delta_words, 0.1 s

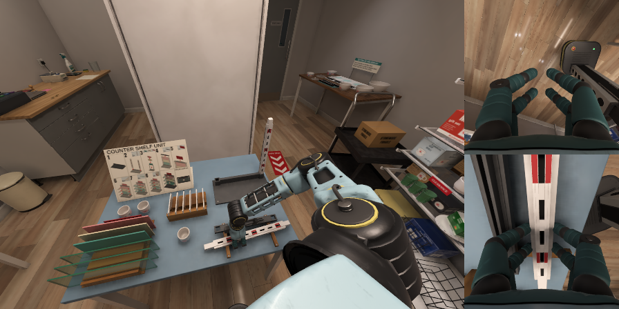R 20 742 294, 0 100 0, 27 0 -96, 26, tips 19 -21 130, 19 22 131, -19 22 131, -19 -21 131. L -481 402 -288, 0 100 0, 76 0 65, 12, tips 19 15 131, 19 -14 131, -19 -14 131, -19 14 131. Base. Head -40 40. Camera 1511, 0 64 77, 100 0 0

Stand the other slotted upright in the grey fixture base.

R up 3 tipaway 0 close 15t500522491i500467483m500467483r500532483 L right 0 open 1t500500500i500500500m500500500r500500500 B500500500
